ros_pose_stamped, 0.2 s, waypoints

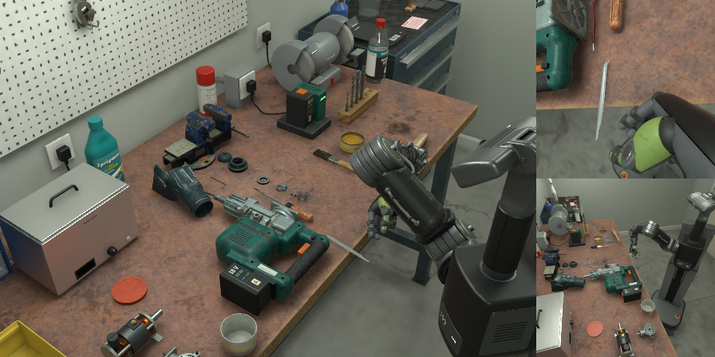R 159 -361 45, 29 88 -38, 38 -47 -80, 25, tips 16 29 113, 25 71 114, 7 71 115, -12 46 64, -26 44 58. Camera 602 737 1095, -11 -79 -60, -99 15 -2
pose: {position: {x: 0.1590, y: -0.3608, z: 0.0446}, orientation: {x: -0.826, y: -0.086, z: -0.230, w: 0.507}}
gripper: {position: 0.0253}
thumb: {thumb_x: 0.0165, thumb_y: 0.0294, thumb_z: 0.1133}
index: {index_x: 0.0254, index_y: 0.0709, index_z: 0.1138}
middle: {middle_x: 0.0068, middle_y: 0.0709, middle_z: 0.1148}
ring: {ring_x: -0.0122, ring_y: 0.0461, ring_z: 0.0638}
little: {little_x: -0.0262, little_y: 0.0438, little_z: 0.0580}

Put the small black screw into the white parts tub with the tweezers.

pose: {position: {x: 0.1577, y: -0.3574, z: 0.0391}, orientation: {x: -0.801, y: -0.009, z: -0.254, w: 0.542}}
gripper: {position: 0.0255}
thumb: {thumb_x: 0.0165, thumb_y: 0.0291, thumb_z: 0.1134}
index: {index_x: 0.0254, index_y: 0.0709, index_z: 0.1139}
middle: {middle_x: 0.0067, middle_y: 0.0709, middle_z: 0.1148}
ring: {ring_x: -0.0122, ring_y: 0.0461, ring_z: 0.0645}
little: {little_x: -0.0261, little_y: 0.0446, little_z: 0.0580}
